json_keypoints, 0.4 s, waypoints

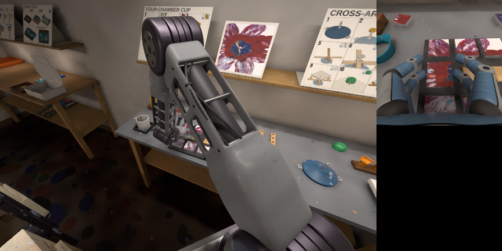R 889 -41 42, 58 -54 -60, -68 -73 0, 62, tips 18 -39 147, 18 39 146, -18 37 147, -18 -37 146. Base. Head -20 40. Camera 276 161 625, 72 -26 -64, -35 -94 0
{"arm": {"points": [819.0, 24.2, 114.0, 916.9, -10.9, 41.6, 861.2, -70.8, 41.5], "thumb": [18.4, -39.0, 146.6], "index": [18.4, 38.8, 146.4], "middle": [-18.4, 37.3, 146.6], "ring": [-18.4, -37.1, 146.3]}, "base": [0.0, 0.0, 0.000], "head": [-0.353, 0.699]}

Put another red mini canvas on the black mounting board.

{"arm": {"points": [819.0, 23.9, 117.6, 917.6, -10.5, 45.1, 860.5, -71.9, 45.0], "thumb": [18.4, -39.8, 146.6], "index": [18.4, 40.1, 146.3], "middle": [-18.4, 39.6, 146.6], "ring": [-18.4, -39.4, 146.4]}}
